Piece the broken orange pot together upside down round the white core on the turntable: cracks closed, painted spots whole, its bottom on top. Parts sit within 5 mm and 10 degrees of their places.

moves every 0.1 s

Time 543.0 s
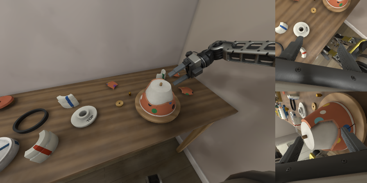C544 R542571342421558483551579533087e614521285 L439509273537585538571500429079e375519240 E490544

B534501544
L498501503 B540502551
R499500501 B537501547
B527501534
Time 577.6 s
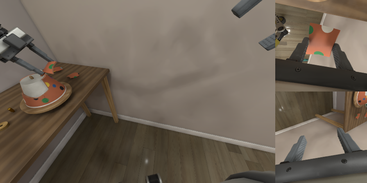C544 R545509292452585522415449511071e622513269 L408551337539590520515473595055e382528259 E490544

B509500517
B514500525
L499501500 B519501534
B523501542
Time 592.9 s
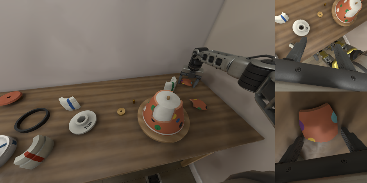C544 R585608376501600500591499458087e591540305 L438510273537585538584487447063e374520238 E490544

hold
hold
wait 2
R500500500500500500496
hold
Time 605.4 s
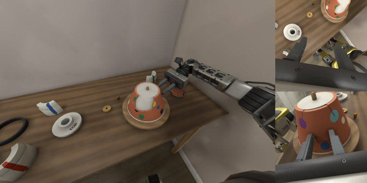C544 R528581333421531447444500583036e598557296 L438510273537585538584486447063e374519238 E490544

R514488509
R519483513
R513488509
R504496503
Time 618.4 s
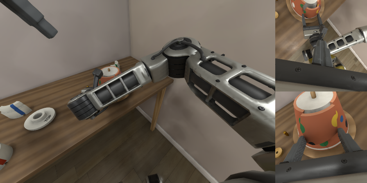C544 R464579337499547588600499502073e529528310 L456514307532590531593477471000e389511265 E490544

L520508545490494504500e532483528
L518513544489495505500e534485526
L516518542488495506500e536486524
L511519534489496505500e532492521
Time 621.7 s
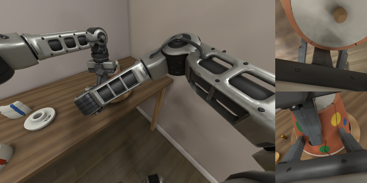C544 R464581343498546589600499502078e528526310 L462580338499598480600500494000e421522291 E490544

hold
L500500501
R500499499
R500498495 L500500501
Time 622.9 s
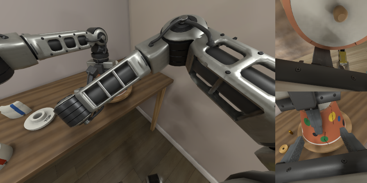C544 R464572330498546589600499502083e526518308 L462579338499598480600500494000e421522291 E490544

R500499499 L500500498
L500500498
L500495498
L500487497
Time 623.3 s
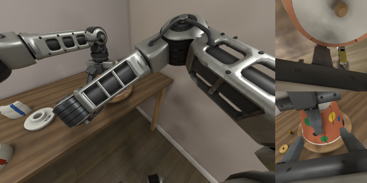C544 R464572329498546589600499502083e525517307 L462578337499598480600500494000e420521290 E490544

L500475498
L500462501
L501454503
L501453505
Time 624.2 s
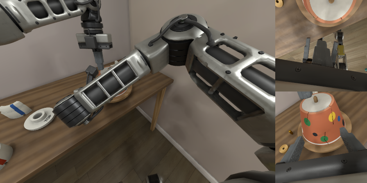C544 R464572329498546589600499502083e525517307 L462554339499598480600500494000e425510289 E490544

hold
R510489503496499501527 L499490497502500498540
R521478507492499502500 L497480494505501495540
R531474512490499503500 L495473490508502493540
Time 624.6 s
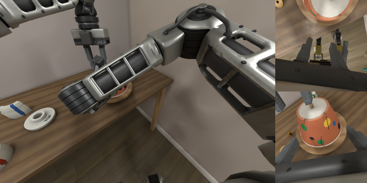C544 R468567331497551586600501503110e533514309 L461550338502599483600497493040e421509287 E490544

R537476516489499503500 L494472486508502493540
R542480519489499502500 L494476485507502495500
R544484521489500502500 L495482485505502496500
R545488522490500502500e559495495 L494482482506503495500
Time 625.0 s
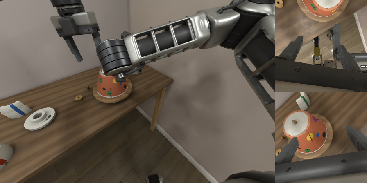C544 R488557340493566575600506504110e558509312 L459539331511599495599489489080e410505281 E490544

R546491523491500501500e556498491 L491478477507503495500
R546494523492501501500e552502489 L488475469509504495500e468492471
R546496524492501501500e548505487 L487473463510505494500e465494465
R546498525493501501500e544507485 L485474459510506494500e466499463
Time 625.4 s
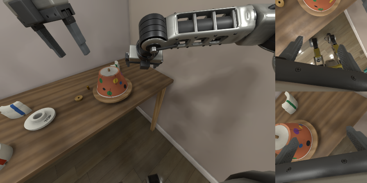C544 R508555350492575566600508502110e582510307 L453528316519598508597483480080e396502268 E490544

R546500525493500500500e539508484 L485476458510507495500e469503462
R547502525493500500500 L485478457510507495500e472505462
R547503525493501500500 L485479456510507496500e474507460
R546504525493501500500 L484481455511508496500
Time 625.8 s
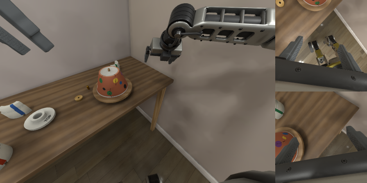C544 R528556361492581558600509501110e597513300 L447519298527594522593481467080e383504251 E490544

R545506525493501500500 L484482455511509496500
R545507526493501500500 L484483455511509497500
R544508525494501499500 L485484456511509498500
R538508521495501499500 L487487462510508498500
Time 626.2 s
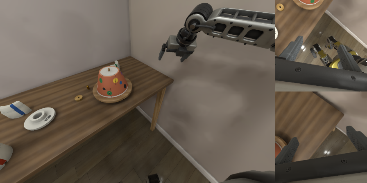C544 R548559372493587550600509499110e603517296 L440512279535587534587484453080e376510233 E490544

R529507516496501499500 L490491470509507498500
R515504509 L494495484
R505502503499500500500 L498498495
hold
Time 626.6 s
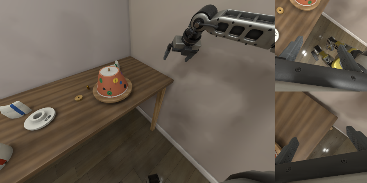C544 R553561375493588547600508498110e604519296 L438510272537585538584486448080e374514226 E490544

R500500500
hold
B500500503
B500500509
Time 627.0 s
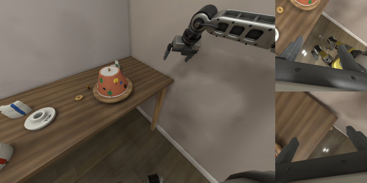C544 R553560375493588547600508498110e604519295 L438510272537585537584486448080e374514227 E490544

B500500517
B500500524
R499500500 L499500500 B500500530
R499500500 B500500536
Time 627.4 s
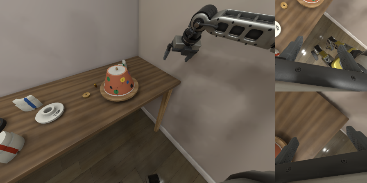C544 R553560375493588547600508498110e605519294 L438510273537585537584486448080e374514228 E490544

B500500542
R499500500 B500500547
B500500553
L500500499 B500500559
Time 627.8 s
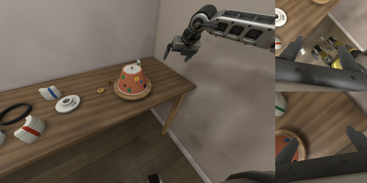C544 R553561375494588547600508498110e604519296 L438510273537585537584486448080e374514226 E490544

B500500563
B500500567
B500500571
R499500500 B500500575
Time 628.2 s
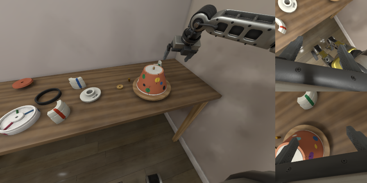C544 R553561375494588547600508498110e606519293 L438510272537585537584486448080e374514230 E490544

B500500578
B500500581
R500499500 B500500582
B500500583
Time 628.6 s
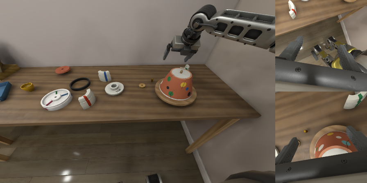C544 R553560375494588547600508498110e606519293 L438510272537585537584486448080e374514230 E490544

B500500584
R500500500 B500500585
B500500585
B500500584
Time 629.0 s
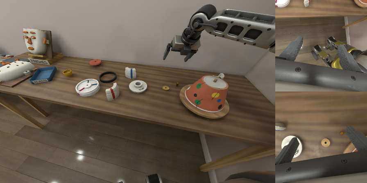C544 R553560375494588547600508498110e606519293 L438510272537585537584486448080e374514230 E490544

B500500582
B500500580
B500500578
B500500575
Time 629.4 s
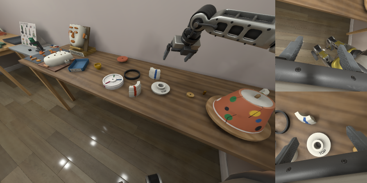C544 R553560375494588547600508498110e606519293 L438510272537585537584486448080e374514230 E490544

B500500571
B500500567
L500500500 B500500563
B500500559
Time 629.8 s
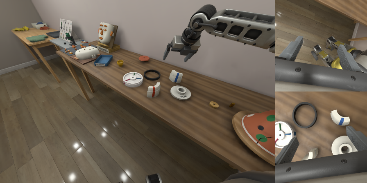C544 R553560375494588547600508498110e605519294 L438510272537585537584486448080e374514229 E490544

R501500500 B500500554
B500500548
B500500542
B500500535
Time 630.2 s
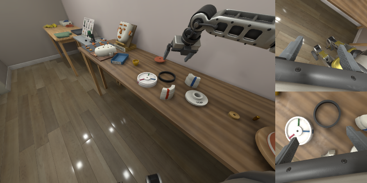C544 R553560375494588547600508498110e605519295 L438510272537585537584486448080e374514228 E490544

R501500499 B500500529
B500500523
L501500501 B500500517
R501500500 B500500510
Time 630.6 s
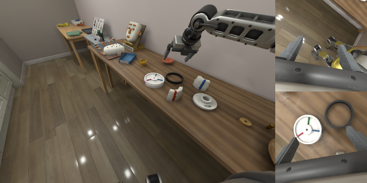C544 R553560375494588547600508498110e604519295 L438510273537585537584486448080e374514227 E490544

B501500503
B508500500
B520500500
B533500500
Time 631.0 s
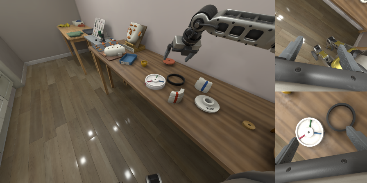C544 R553560375493588547600508498110e604519294 L438510273537585538584486448080e374514225 E490544

B544500500
B552500500
B559500500
B563500500
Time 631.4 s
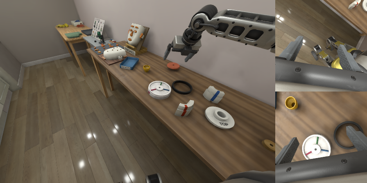C544 R553560375494588547600508498110e604519296 L438510273537585538584486448080e374514226 E490544

B565500501
B563500501
B560500500
B554500500
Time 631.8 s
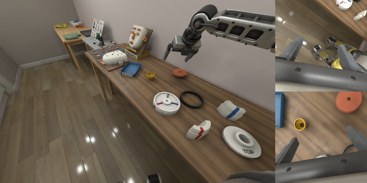C545 R553561375494588547600508498110e605519292 L438510273537585537584486448080e374514223 E490544

B546500500
B536500500
B525500500
B512500500
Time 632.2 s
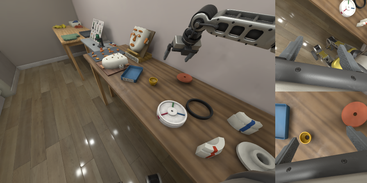C545 R553561375494588546600508498110e604519294 L438510273537585537584486448080e374514225 E490544

hold
hold
hold
hold
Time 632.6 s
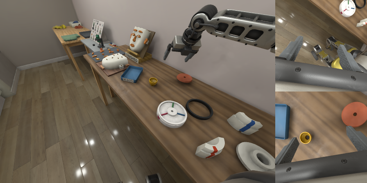C544 R553560375494588547600508498110e604519296 L438510273537585537584486448080e374514226 E490544

hold
hold
R512508504497501499500
R525517508495502498500
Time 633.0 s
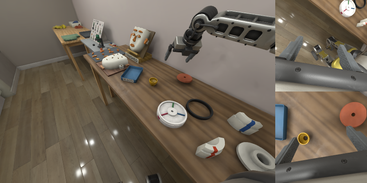C544 R557563376495589544600507497110e604519296 L438510273537585537584486448080e374514226 E490544

R535524512493502498500
R540526513492503498500
R541527514492503498500
R540527513492503497500
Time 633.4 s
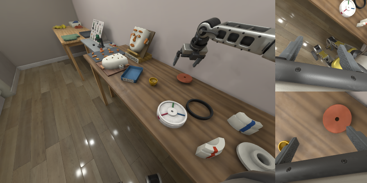C544 R574574382499594534600504492110e603523297 L438510273537585537584486448080e374514226 E490544

R534523511492503497500
R525518507493502498500
R513510504496501499500
R505504501499501499500
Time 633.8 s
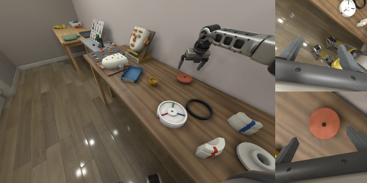C544 R583581385502597526599501490110e599526301 L438510273537585537584486448080e374514226 E490544

R500500500
hold
R501503502
R504521508
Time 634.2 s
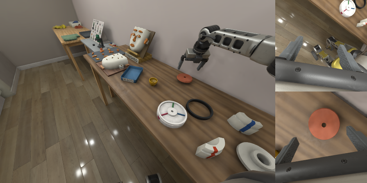C544 R583582386503597526599500489110e599526301 L438510273537585537584486448080e374514226 E490544

R507540514
R506543512
R503534507
R501522502
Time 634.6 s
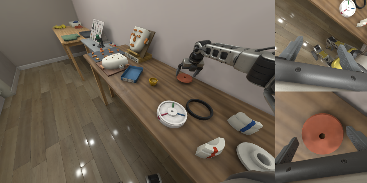C545 R585597389503597526599500489110e593534305 L438510273537585537584486448080e374514226 E490544

R500515500
R501511500
R501509500
R500505501
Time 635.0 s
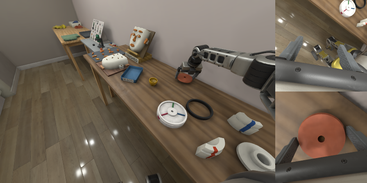C544 R585603390503597526599500489110e592537305 L438510273537585537584486448080e374514226 E490544

R499503500
hold
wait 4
R501500500
hold
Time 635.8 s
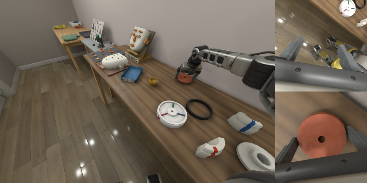C544 R585603390503597526599500489110e592537305 L438510273537585537584486448080e374514226 E490544

hold
hold
R500498499500500500497
R500497499
R500498500500500500497
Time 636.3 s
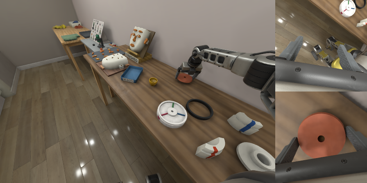C544 R585603389503597526599500489107e593537305 L438510273537585537584486448080e374514226 E490544

R500499500500500500497
R500500500500500500497
R500499500500500500497
R500496500500500500497
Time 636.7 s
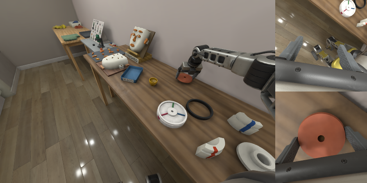C544 R586603389503597526599500489102e593537305 L438510273537585537584486448080e374514226 E490544

R500491501
R500481500500500500497
R500472500
R500469500
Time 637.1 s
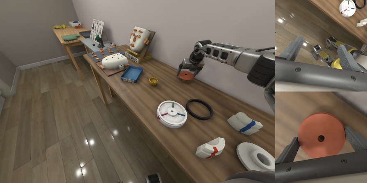C544 R586595389503597526599500489102e594533304 L438510273537585537584486448080e374514226 E490544

R500472500
R500483500
R500494500
hold
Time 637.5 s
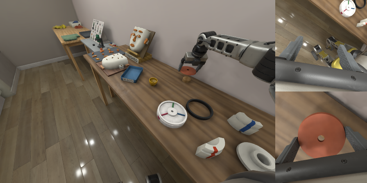C544 R586588389503597526599500489102e594530304 L438510273537585537584486448080e374514226 E490544

hold
R497486499500499500500
R493472498500498500500e501483498
R491461497501498500500e502480498
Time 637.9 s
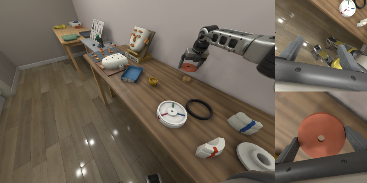C545 R584582389502597526600500491102e595527304 L438510273537585537584486448080e374514226 E490544

R491456496500497499500
R491454496500497500500
R490455497500497500500
R490463497500497500500
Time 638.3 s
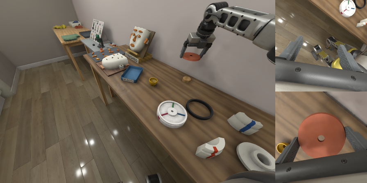C544 R580560387502596526600500495102e594519303 L438510273537585537584486448080e374514226 E490544

R490473497500497500500
R495486498
hold
R500500500
hold
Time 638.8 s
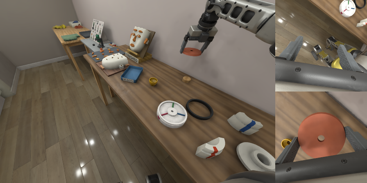C544 R578555387501596526600500497102e593516303 L438510273537585537584486448080e374514226 E490544

hold
hold
B498500498
B493500490
B485500480
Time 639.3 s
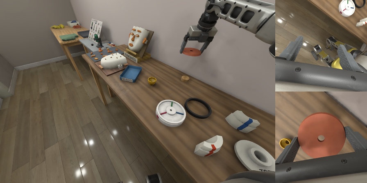C545 R578555387501597526600499497102e592515304 L438510273537585537584486448080e374514226 E490544

R502499498 B477501469
B470501458
L501500499 B464502449
R501499499 L501500500 B458502442
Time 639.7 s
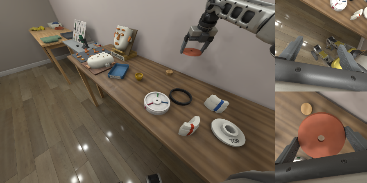C545 R578556387501597526600500497102e591516307 L439510273537585537584486448080e373514225 E490544

B453503435
B449503429
R501499499 B446504424
B444504422
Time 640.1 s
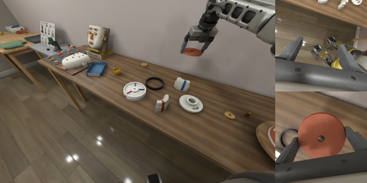C545 R578556386501596526600500497102e590516308 L439510273537585537584486448080e373514225 E490544

B443504421
B444504421
L500500500 B445504422
R499499500500501500500 B447504425
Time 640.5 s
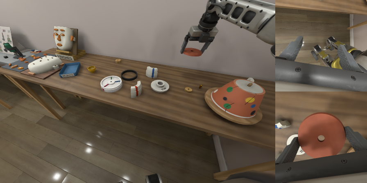C544 R578555386501596526600500497102e590516308 L439510273537585537584486448080e373514226 E490544

B450504431
R499499500500500500500 B455503437
B461502444
B467501452
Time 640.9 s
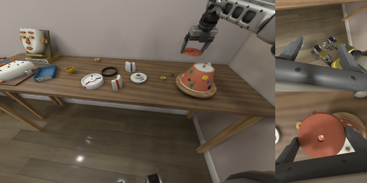C544 R578555387501596527600500497102e593516303 L439510273537585537584486448080e374514227 E490544

R499501501 L499500500 B473501462
B480501472
R498500501 B487500482
R497500502
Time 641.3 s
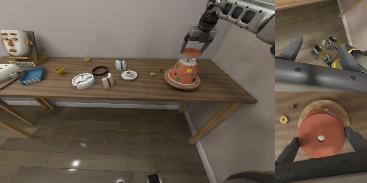C544 R578555387501596527600500497102e593516304 L439510273537585537584486448080e374514227 E490544

L499500501
hold
hold
R501499499
